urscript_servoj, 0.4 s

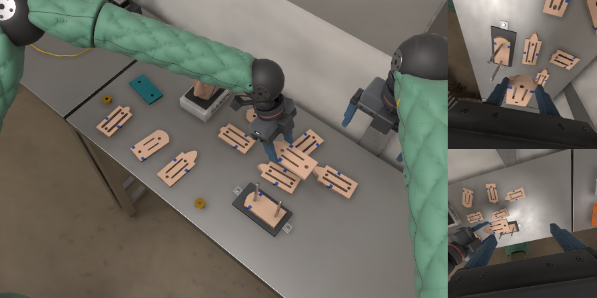R joints 134 40 -117 82 -59 98 -144, 826 -304 1230, 0 0 -100, 0 -100 0, 110. L joints 122 17 -114 90 131 -58 151, 788 -140 1051, 1 -37 -93, 100 2 0, 55. Torso joints 520. Camera 331 -326 1879, 38 30 -87, 64 -77 2
servoj([2.3366, 0.6985, -2.0465, 1.4320, -1.0297, 1.7051, -2.5101]) # right
rq_move(0) # right
servoj([2.1284, 0.2961, -1.9864, 1.5769, 2.2868, -1.0181, 2.6299]) # left
rq_move(128) # left
set_torso([0.520])

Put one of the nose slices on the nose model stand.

servoj([2.3375, 0.6986, -2.0460, 1.4303, -1.0290, 1.7068, -2.5115]) # right
servoj([2.1221, 0.2941, -1.9909, 1.5828, 2.2795, -1.0047, 2.6346]) # left
rq_move(150) # left
set_torso([0.519])
